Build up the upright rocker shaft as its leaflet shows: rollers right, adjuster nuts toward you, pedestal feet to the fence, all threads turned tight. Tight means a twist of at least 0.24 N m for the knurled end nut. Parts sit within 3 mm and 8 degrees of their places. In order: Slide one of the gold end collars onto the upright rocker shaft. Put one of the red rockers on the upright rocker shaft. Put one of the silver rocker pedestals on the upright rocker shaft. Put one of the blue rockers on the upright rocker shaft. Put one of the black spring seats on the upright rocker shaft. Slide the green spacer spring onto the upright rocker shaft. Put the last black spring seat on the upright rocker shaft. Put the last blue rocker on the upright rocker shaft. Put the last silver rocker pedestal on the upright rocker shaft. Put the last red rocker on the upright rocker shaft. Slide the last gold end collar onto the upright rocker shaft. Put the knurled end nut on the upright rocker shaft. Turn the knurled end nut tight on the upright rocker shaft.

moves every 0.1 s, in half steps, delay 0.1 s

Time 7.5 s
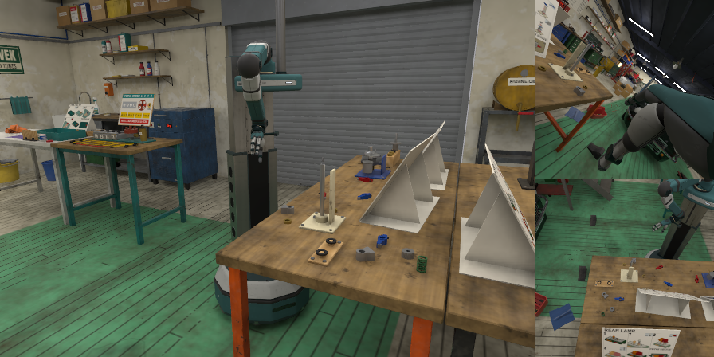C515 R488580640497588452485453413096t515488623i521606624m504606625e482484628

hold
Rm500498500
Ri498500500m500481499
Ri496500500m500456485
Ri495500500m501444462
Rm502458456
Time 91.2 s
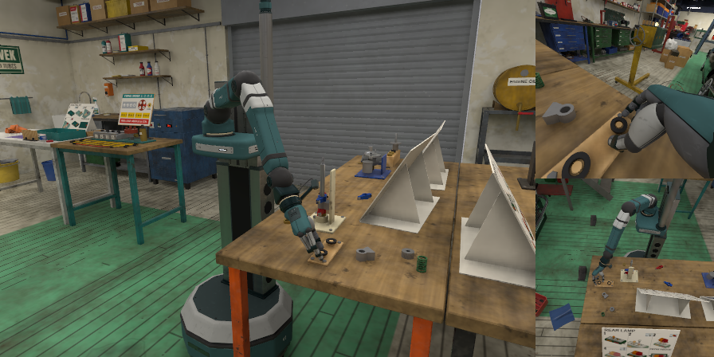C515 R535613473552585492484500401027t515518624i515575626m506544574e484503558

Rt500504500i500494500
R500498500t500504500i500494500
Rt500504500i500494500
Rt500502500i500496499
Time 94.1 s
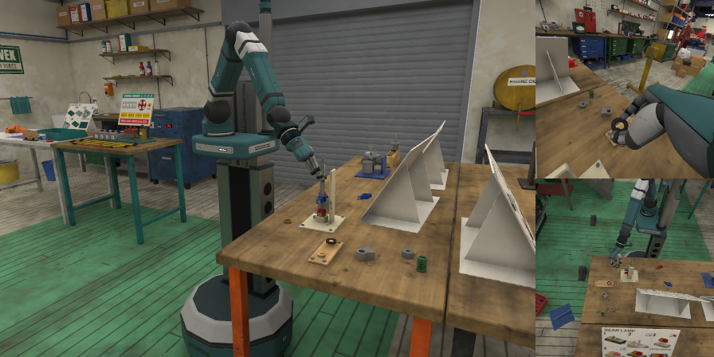C515 R540568512553585499499500400015t515526624i515566625m506545562e476459590

R505438588502488500500
R515450588502486500500
R522468584502486500500
R526496562502488500500
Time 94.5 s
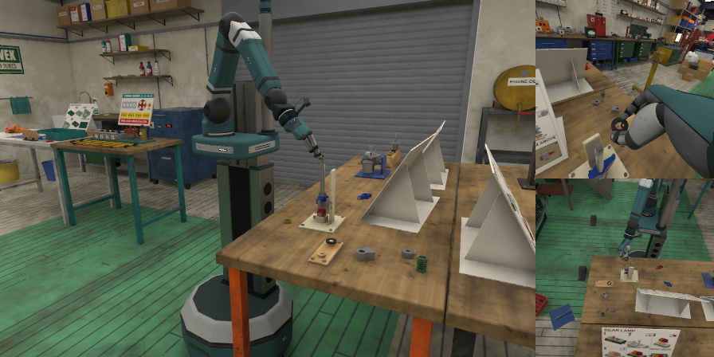C515 R540555530553585503506499400015t515526624i515566625m506545562e469449604

R522518536502492500500
R515526516
R506518508500498500500
hold
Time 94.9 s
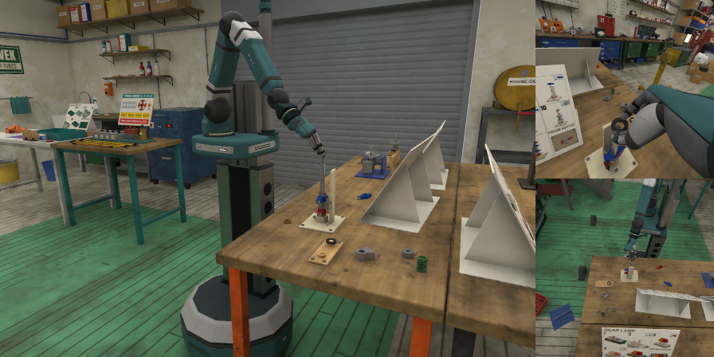C515 R544557538553585507512500401015t515526624i515566625m506545562e470449607

hold
R502500500
hold
R500500500
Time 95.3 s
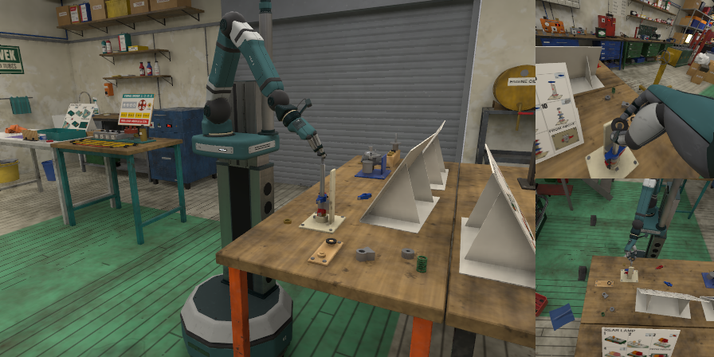C515 R544558539553585507513500401015t515526624i515566625m506545562e470449606

hold
hold
R501508494
R502518490
R502526490
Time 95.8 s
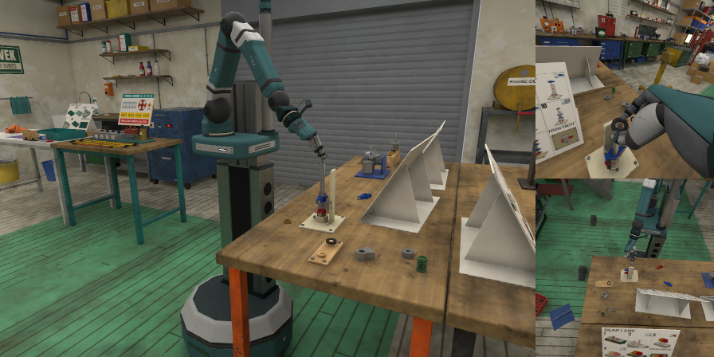C515 R544559538553585507513500401015t515526624i515566625m506545562e471449606

R501526496
R498522500
R498514501
hold
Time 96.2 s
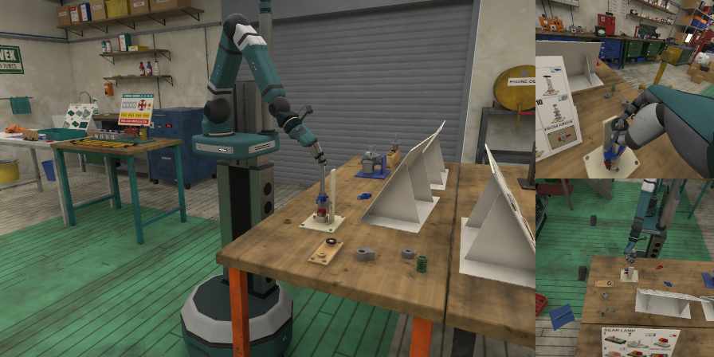C515 R544564537552585507512500401015t515526624i515566625m506545562e474451603

R500502500
hold
hold
hold
R500502500
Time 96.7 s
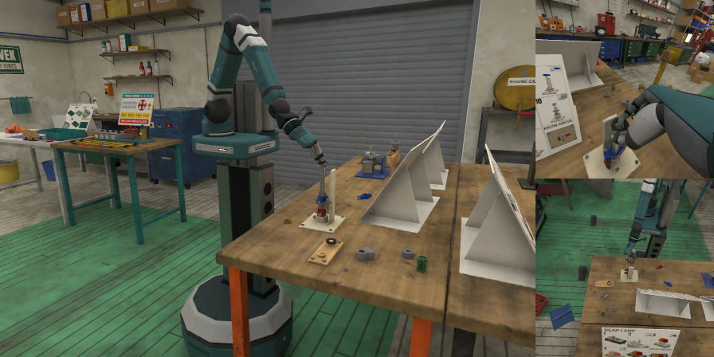C515 R544564537552585507512500401015t515526624i515566625m506545562e474452602

R500504500
R500506500t500517496
R500506500
hold
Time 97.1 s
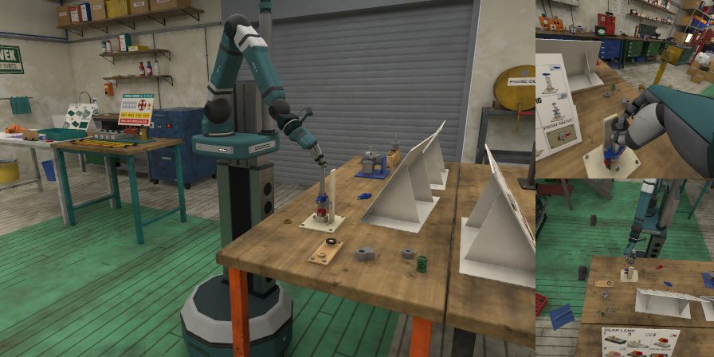C515 R545565537553585506512500401015t515525624i515566625m506545562e475452602

R498502500
hold
hold
Rt503517495
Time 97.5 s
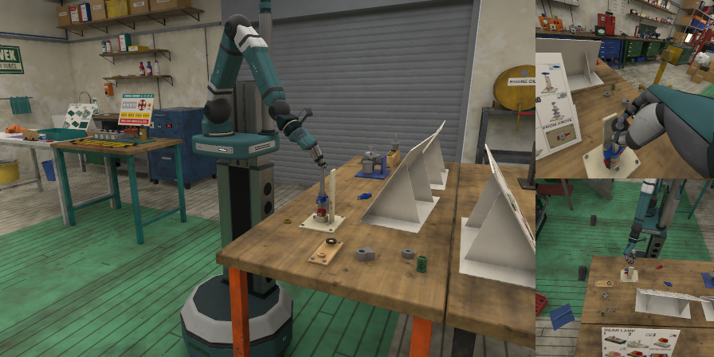C515 R544566537552585506512500401015t514525624i515566625m506545562e475452601

hold
hold
R500524500
R500548500
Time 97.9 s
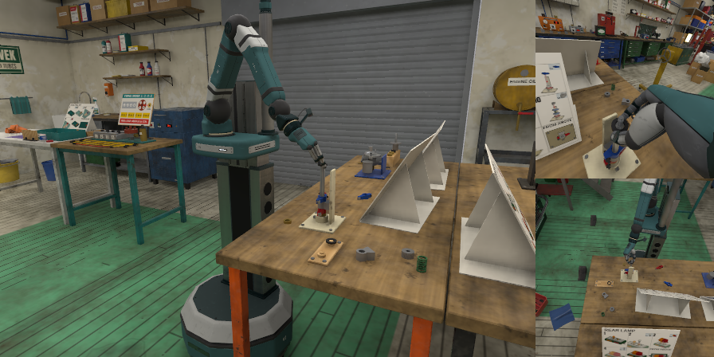C515 R544566537552585506512500401015t515526624i515566625m506545562e475452601

R500562500
R500562500
R500560500
R500560500
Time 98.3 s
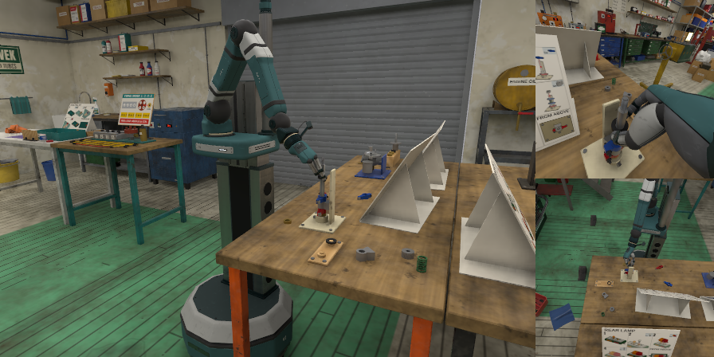C515 R544577537552585507512500401015t515526624i515566625m506545562e481458595

R498556500
R498550500
R498536500
R500520500
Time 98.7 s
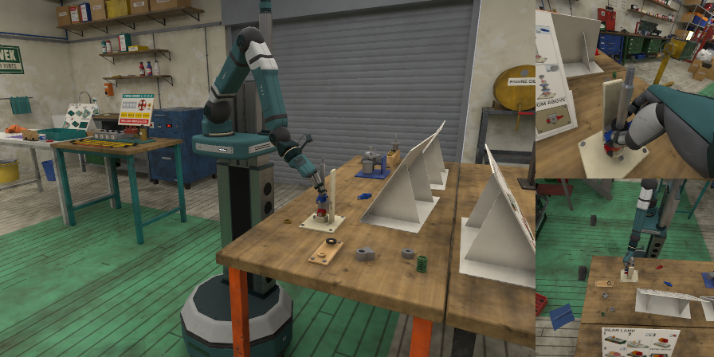C515 R544590537552585507512500401015t515526624i515566625m506545562e487465588

R500508500
hold
hold
hold
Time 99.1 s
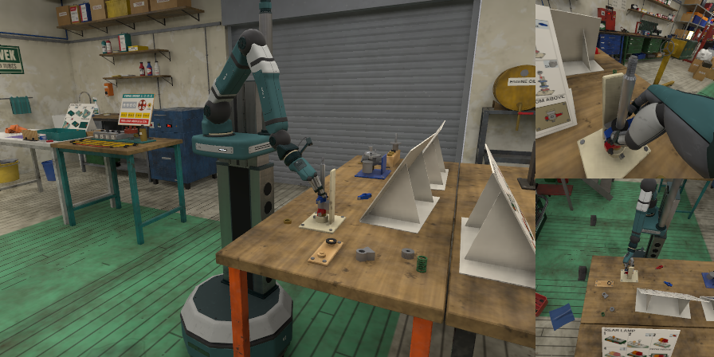C515 R545591537552585506512500401015t515526624i515566625m506545562e488467587

Rt501509498i502491498
Rt499500500i500499500
Rt500498500i500502500
Rt500496500i499504500
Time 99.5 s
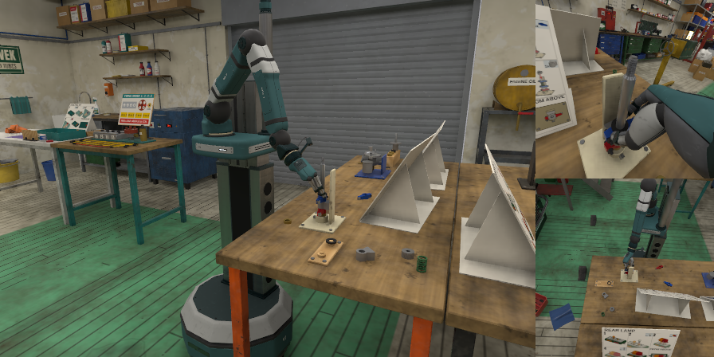C515 R545591537552585506512500401017t514524624i515567626m506545562e488467587

Rt501492500i500510500m500499503
R496496499500502500500m500499506
R478478497500504500500t500497500i500505500m500500507
R460460496500508500500i500501500m500500506
